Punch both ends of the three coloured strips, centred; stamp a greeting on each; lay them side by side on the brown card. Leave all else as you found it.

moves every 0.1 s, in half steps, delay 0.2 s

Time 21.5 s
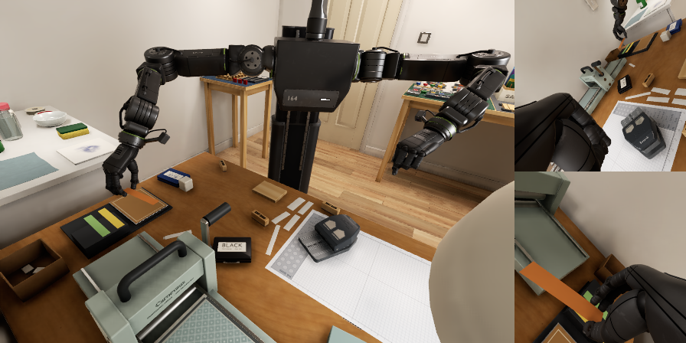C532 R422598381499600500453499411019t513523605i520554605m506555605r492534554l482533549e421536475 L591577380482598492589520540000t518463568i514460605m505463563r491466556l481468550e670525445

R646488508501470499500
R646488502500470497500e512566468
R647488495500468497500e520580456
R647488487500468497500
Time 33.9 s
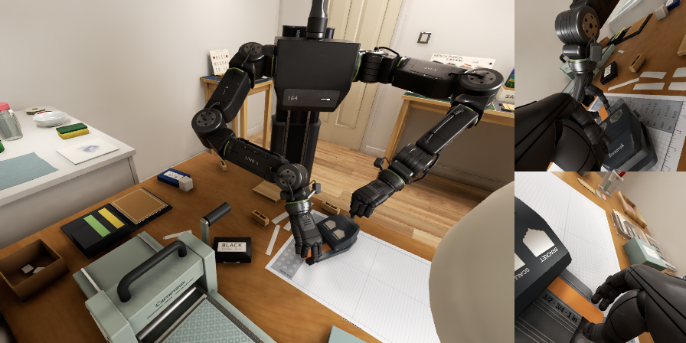C532 R538626356499600500538500407024t512521605i520558605m505558605r492534555l482533550e469570423 L571611375482598493590519540000t518463568i514460605m505463563r491466556l481468550e653536424

L505534507e494520497
L503534506
L503538506i500499500
L504542504
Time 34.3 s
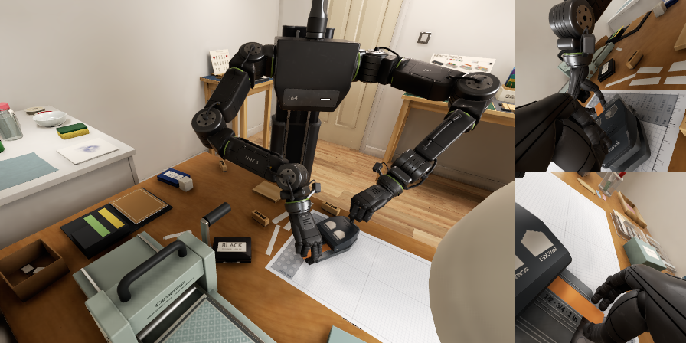C532 R538626356499600500538500407024t512521605i520558605m505558605r492534555l482533550e469571423 L572615375482598492590520540000t518463568i515461604m505463563r491466556l481468550e653539424

Li500499500
L506540505
hold
R499496504499502499500
